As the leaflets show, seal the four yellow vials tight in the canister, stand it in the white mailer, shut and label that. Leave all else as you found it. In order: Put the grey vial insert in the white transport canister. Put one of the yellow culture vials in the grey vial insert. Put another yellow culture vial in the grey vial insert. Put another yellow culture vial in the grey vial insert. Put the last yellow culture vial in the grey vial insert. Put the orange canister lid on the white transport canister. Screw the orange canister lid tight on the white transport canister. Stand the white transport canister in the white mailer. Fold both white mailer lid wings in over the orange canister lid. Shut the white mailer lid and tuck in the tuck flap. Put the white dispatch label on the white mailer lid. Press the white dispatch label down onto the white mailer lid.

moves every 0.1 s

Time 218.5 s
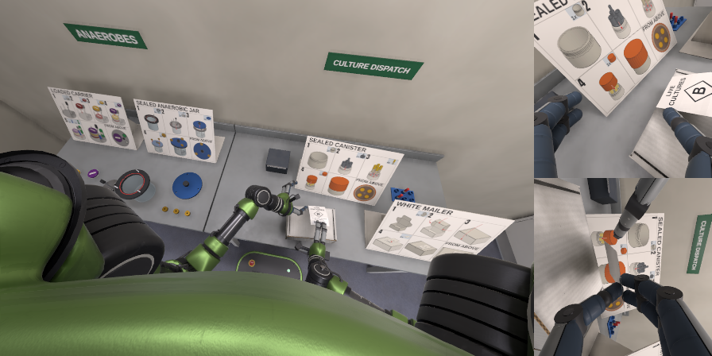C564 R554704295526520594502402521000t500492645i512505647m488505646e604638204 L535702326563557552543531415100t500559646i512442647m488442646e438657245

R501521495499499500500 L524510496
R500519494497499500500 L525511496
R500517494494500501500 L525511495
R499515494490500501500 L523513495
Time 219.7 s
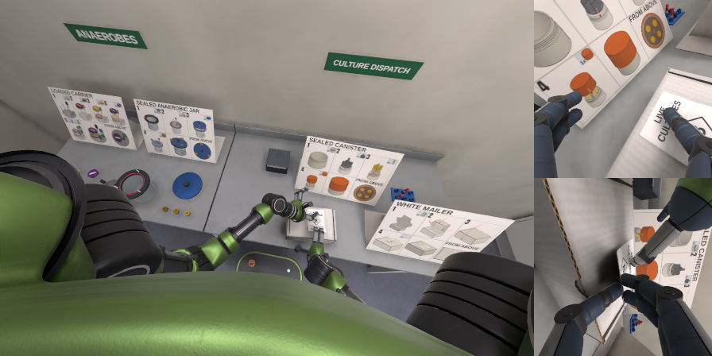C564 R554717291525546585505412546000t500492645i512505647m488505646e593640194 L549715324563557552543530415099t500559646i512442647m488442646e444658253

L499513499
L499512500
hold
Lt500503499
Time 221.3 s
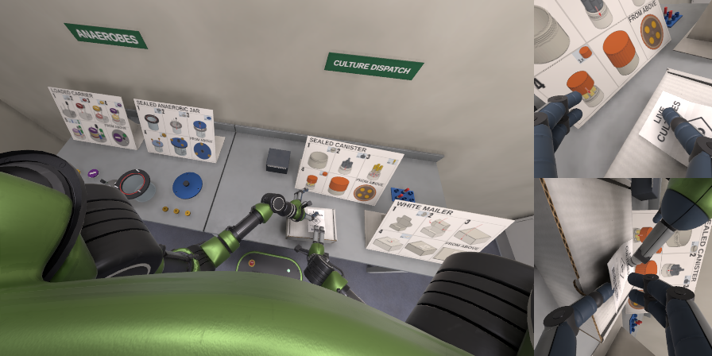C564 R554716291525546585505412546017t500481646i512514647m488514646e593639194 L549716324565557550543527414099t500558646i512442647m488442646e445658254

R500498495t500489499m500506500 Lt500506500
R500498492t500491499
R500499489499500500500
R500499486m500501500
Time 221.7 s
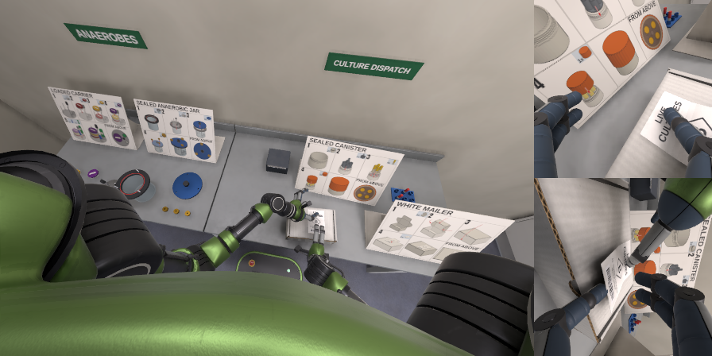C564 R553715291525546585504411546034t500472645i512523647m488522647e595639194 L549716324565557550543526414101t500561646i512442647m488442646e445658253

R500499483
R500499480
R500498477t500497500 Lt500499500
R499498476 Lt500496501
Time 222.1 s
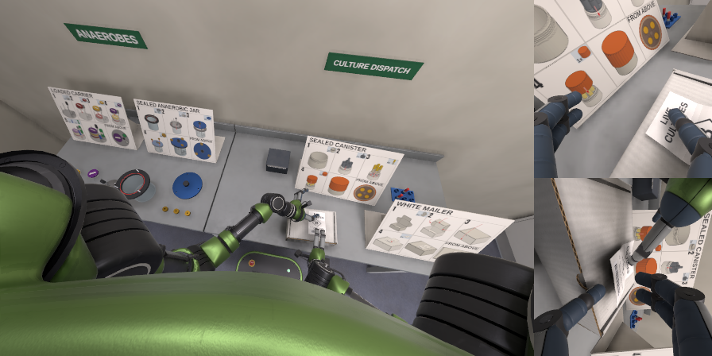C564 R553714286525546585504412547037t500469644i512523647m488523647e604637202 L549716324566557549543526413106t500565645i512442647m488442646e445658254

R498498478t500500501 Lt500495501
R498498478t500506501 Lt500495501
R498496479t500507501 Lt500495501
R499495481t500506500 Lt500494501
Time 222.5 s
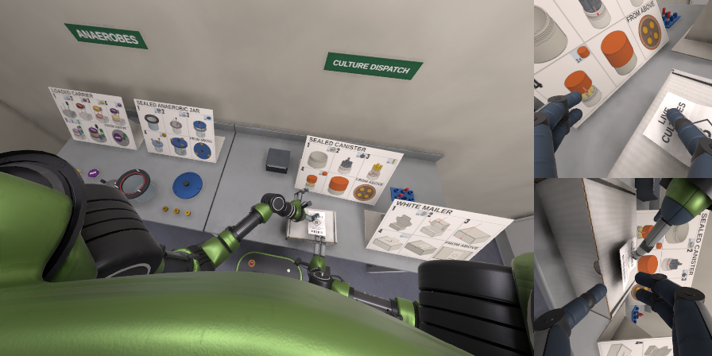C564 R552714279525546585504412547033t500473646i512523647m488523647e615636222 L549716324566557550543526413104t500563645i512442647m488442646e445658254

R499496487
R500497493 Lt500493502
Rt500501500 Lt500492502
Lt500491502
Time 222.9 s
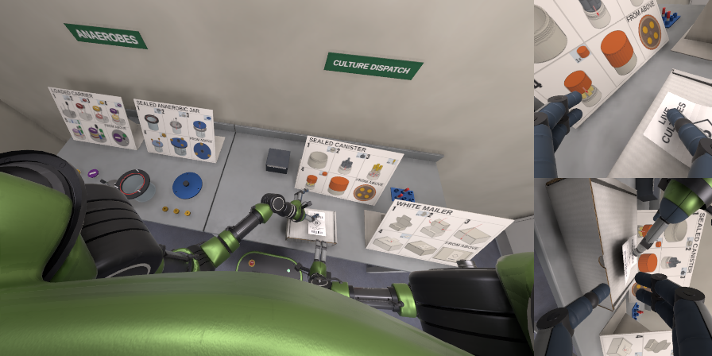C564 R552713275525546585505412547031t500475645i512523647m488523647e617635234 L549716324566557549543526413104t500563644i512442647m488442646e445658254

Lt500490502
Lt500489503
hold
Lt500489503
R499501503 Lt500488502
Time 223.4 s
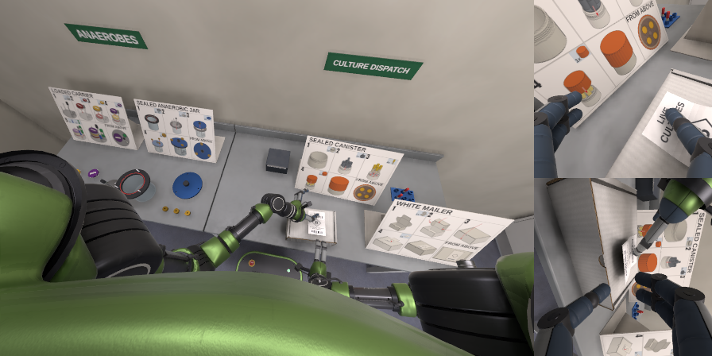C564 R552713275525546585504412547030t500476645i512523647m488523647e617635235 L549716324566557549543526413103t500562645i512442647m488442646e445658255

Lt500488502
R500501503 Lt500488502
Lt500491502
hold
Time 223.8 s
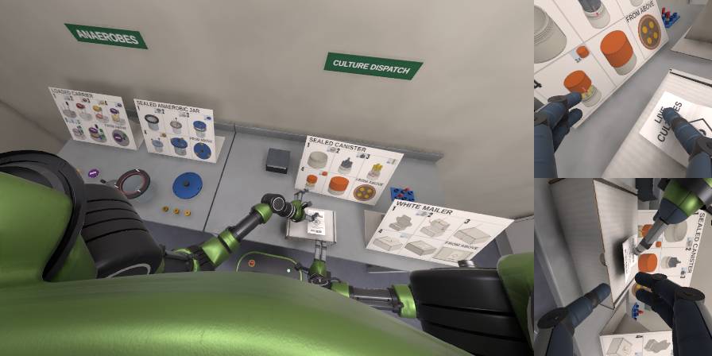C564 R552713276525546585504412547030t500476645i512523647m488523647e617635233 L549717324566557549543526413099t500558646i512442647m488442646e445658254

hold
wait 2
Lt500492501
hold
R500499502t500495500i500505499m500505500 L498509504
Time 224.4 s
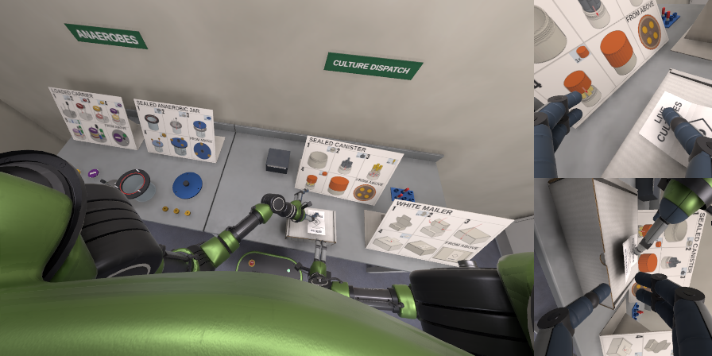C564 R552713276525546585504412547030t500476645i512523647m488523647e617635233 L549717324566557550543526413099t500558646i512442647m488442646e445658254

R500495502t500487500i500513499m500513500 L498506504t500493501
R501489503t500481500i500519500m500519500 L497502504
R502482504 L497497503
R502476505 L498493498t500499501
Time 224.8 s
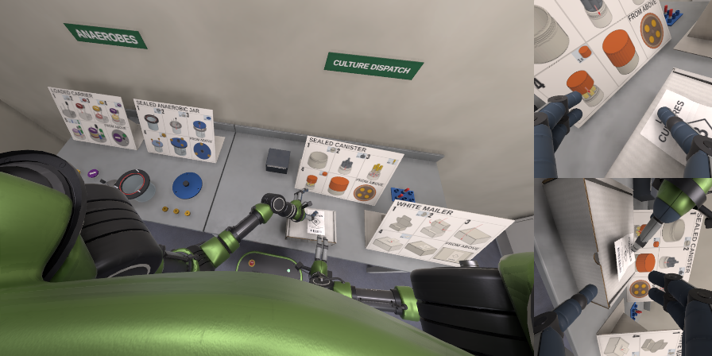C564 R553709276525547585505412547065t500458646i512541647m488540647e618634231 L549716324564558551543528414093t500552646i512442647m488442646e444658253

R503473505 L499489487503501502500t500501501
R502471504 L500488476502503501500t500503500
R502473503 L499493469t500506499
R501476503 L498500470501503500500
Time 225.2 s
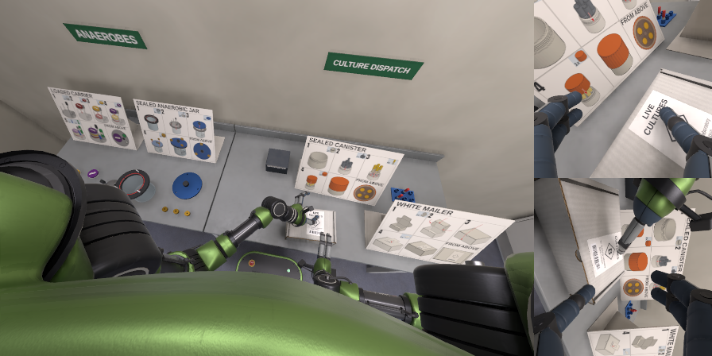C564 R553701277525547585505412547069t500456645i512542647m488542647e620631224 L549713317564558551541530414097t500556646i512442647m488442646e441658251

R501482503 L497507478t500504499
R501486502 L497512486
L498512493500500500500
L499510497
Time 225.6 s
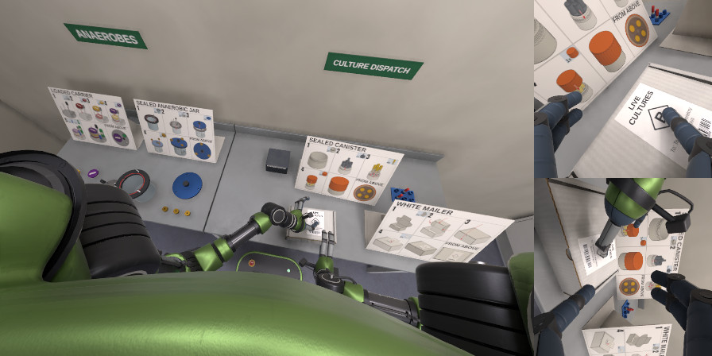C564 R554697278525547585505412547069t500456645i512542647m488542647e621630220 L548716313565557550540531414099t500558646i512442647m488442646e439657250

hold
L499504499t500502500
L498499499
L498493497t500504499
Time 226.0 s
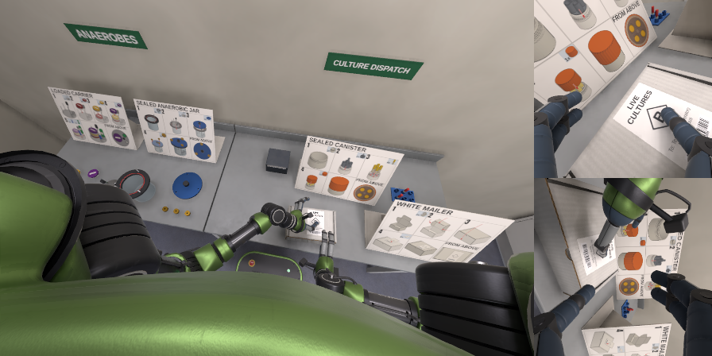C564 R554697278525546585504412547069t500456645i512542647m488542647e621630220 L548716313565557550540530413098t500557646i512442647m488442646e439657250

L497490490
L497488483
L496494476t500500501
L496500475t500499500
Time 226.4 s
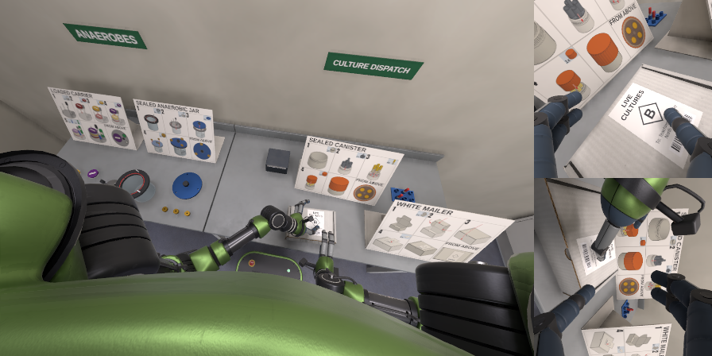C564 R554697278525547585505412547069t500456645i512542647m488542647e621630220 L548714308565557550540531414101t500560645i512442647m488442646e435657248

L496507479
L497511486t500499500
L499512493
L499510497
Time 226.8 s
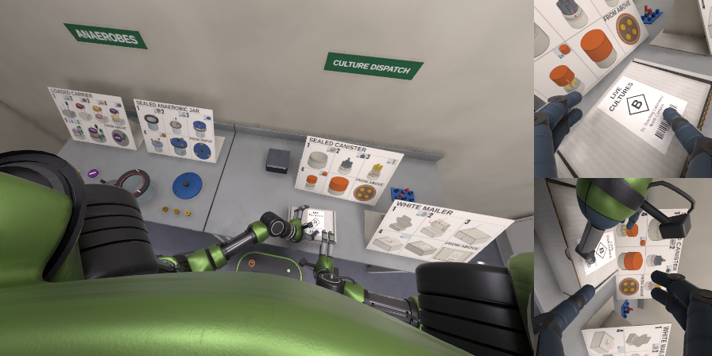C564 R554697278525546585505412547069t500456645i512542647m488542647e621630220 L547716304565557550540531414100t500559645i512442647m488442646e433656247

hold
L499503499
L499497499
L498492499t500502500
